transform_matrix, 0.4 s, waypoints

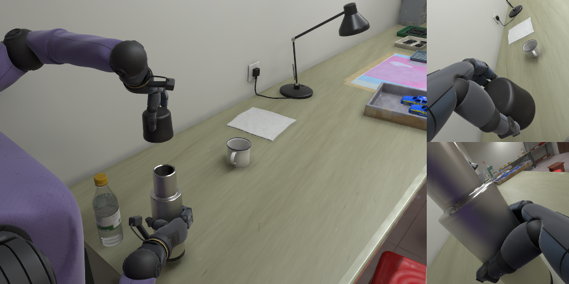R 482 -84 131, 41 85 -33, 90 -44 -1, 67, tips 16 -4 106, 26 79 108, 7 79 108. L 543 3 354, 0 0 -100, -82 -57 0, 65, tips 18 1 106, 26 -80 106, 7 -80 106. Camera 38 -637 766, 64 57 -51, 67 -74 0
right matrix: 0.154 0.900 0.408 0.482 0.288 -0.436 0.852 -0.084 0.945 -0.013 -0.327 0.131; gripper: 0.067; thumb: 0.016 -0.004 0.106; index: 0.026 0.079 0.108; middle: 0.007 0.079 0.108
left matrix: 0.575 -0.818 -0.004 0.543 -0.818 -0.575 0.000 0.003 -0.002 0.004 -1.000 0.354; gripper: 0.065; thumb: 0.018 0.001 0.106; index: 0.026 -0.080 0.106; middle: 0.007 -0.080 0.106

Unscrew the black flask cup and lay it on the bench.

right matrix: 0.178 0.844 0.505 0.561 0.268 -0.536 0.801 -0.145 0.947 -0.007 -0.322 0.134; gripper: 0.053; thumb: 0.017 0.029 0.107; index: 0.026 0.048 0.101; middle: 0.007 0.062 0.106
left matrix: 0.532 -0.847 -0.004 0.620 -0.847 -0.532 -0.005 0.064 0.002 0.006 -1.000 0.326; gripper: 0.050; thumb: 0.019 -0.030 0.105; index: 0.026 -0.056 0.103; middle: 0.007 -0.067 0.106
